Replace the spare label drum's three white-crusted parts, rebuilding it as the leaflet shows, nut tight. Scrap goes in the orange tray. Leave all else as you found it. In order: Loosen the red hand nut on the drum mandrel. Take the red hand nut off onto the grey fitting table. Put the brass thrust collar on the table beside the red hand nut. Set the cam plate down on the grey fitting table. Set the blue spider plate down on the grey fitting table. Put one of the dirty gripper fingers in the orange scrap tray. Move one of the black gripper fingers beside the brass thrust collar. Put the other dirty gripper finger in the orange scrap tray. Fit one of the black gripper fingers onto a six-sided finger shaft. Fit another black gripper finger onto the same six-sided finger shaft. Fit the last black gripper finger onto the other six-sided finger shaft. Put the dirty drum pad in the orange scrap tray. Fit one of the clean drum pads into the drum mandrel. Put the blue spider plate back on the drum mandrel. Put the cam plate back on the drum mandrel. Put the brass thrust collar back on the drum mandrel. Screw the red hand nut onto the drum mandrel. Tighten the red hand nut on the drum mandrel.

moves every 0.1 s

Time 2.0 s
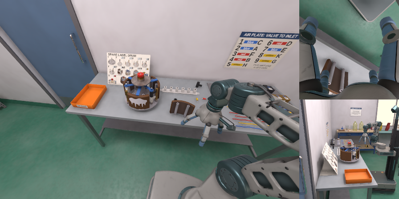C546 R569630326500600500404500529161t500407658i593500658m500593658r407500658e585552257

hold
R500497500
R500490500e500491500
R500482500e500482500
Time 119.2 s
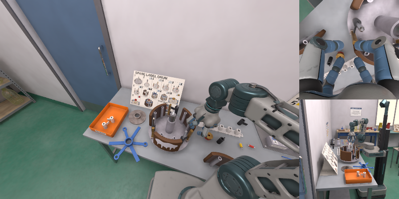C546 R567628324499600502515498599040t500471658i529500657m500529657r470500657e588552255

R549521505499503499500e498496498
R549523504500503500500e500496503
R549524504500503500500
R548526505500503499500
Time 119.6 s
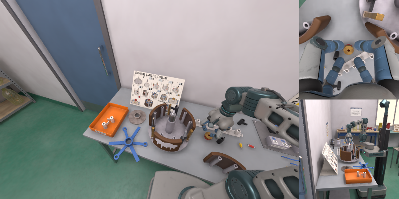C546 R588638326499600501520499598040t500471658i529500657m500529657r470500657e587551256

R547527505500503499500
R547527504500503499500
R546528505500503499500
R542529505500503499500
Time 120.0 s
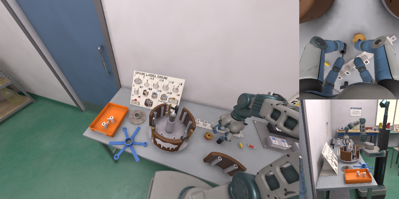C546 R608650328499600500524500597040t500471658i529500657m500529657r470500657e590551265

R538527504500503499500
R528522503500502499500
R517516503500502499500
R508509501
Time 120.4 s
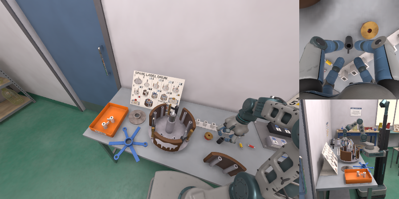C546 R619659329499600499527501596040t500471658i529500657m500529657r470500657e596554273

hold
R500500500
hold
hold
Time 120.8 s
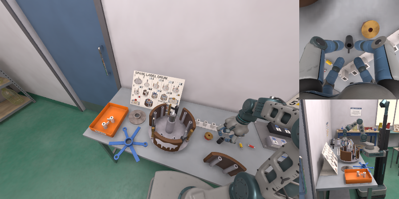C546 R619659329500600500527500596040t500471658i529500657m500529657r470500657e596554273

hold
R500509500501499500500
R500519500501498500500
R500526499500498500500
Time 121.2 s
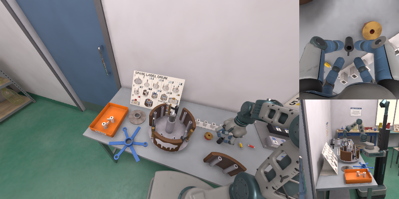C546 R619665329500600500525500597040t500471658i529500657m500529657r470500657e597555275

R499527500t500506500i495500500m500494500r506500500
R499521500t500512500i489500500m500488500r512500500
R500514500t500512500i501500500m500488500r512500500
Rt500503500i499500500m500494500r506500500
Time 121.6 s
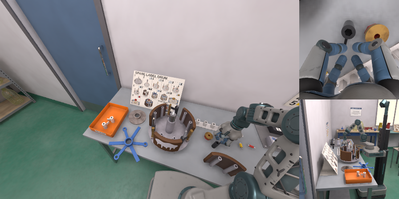C546 R619673329500600500525500597018t500482658i525500657m500519658r481500658e599557281

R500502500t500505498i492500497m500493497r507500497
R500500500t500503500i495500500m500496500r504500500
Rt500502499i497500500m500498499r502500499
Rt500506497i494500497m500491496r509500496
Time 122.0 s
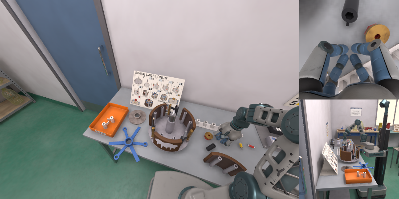C546 R619673329500600500525500597012t500485657i520500657m500515657r485500657e599557281

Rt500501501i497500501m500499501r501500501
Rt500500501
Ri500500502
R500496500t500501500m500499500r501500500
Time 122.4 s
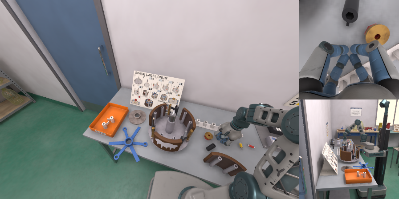C546 R619673329500600500525500597010t500486657i517500657m500514657r486500657e599557281

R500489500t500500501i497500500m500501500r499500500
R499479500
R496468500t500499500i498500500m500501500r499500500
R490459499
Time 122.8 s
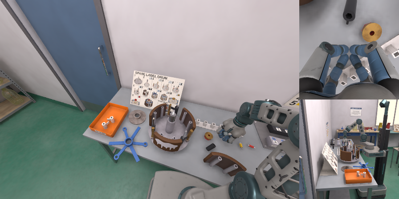C546 R618662329500600501525499597010t500486658i515500657m500515657r485500657e597555276

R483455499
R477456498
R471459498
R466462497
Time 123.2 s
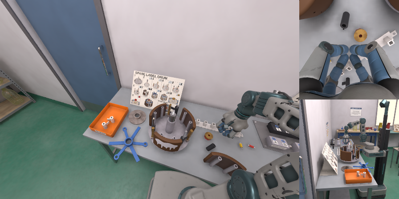C546 R607643328500600501525499597010t500485657i515500657m500514657r485500657e590551264

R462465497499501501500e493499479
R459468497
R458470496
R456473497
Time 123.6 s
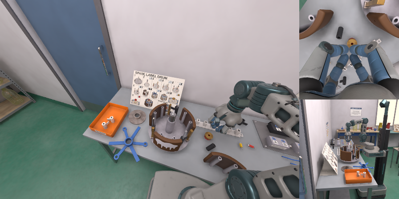C546 R590629326500600501526499597010t500485657i515500657m500514657r485500657e587551256

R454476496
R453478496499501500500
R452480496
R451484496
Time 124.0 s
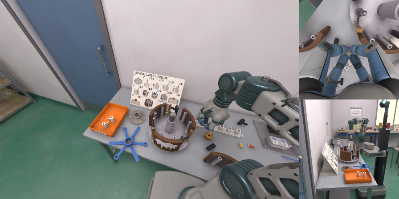C546 R570620325501600500527499596010t500485657i515500657m500514657r485500657e587552254

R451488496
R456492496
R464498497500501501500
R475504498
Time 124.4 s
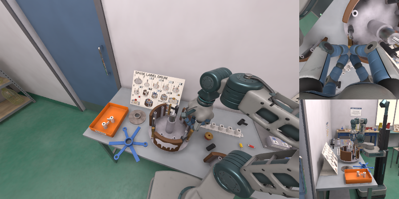C546 R554617323501600500528499596010t500485657i515500657m500514657r485500657e588552259

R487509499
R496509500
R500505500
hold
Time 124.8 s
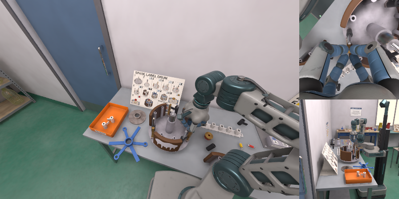C546 R551621323500600500528500596010t500485657i515500657m500514657r485500657e587552261

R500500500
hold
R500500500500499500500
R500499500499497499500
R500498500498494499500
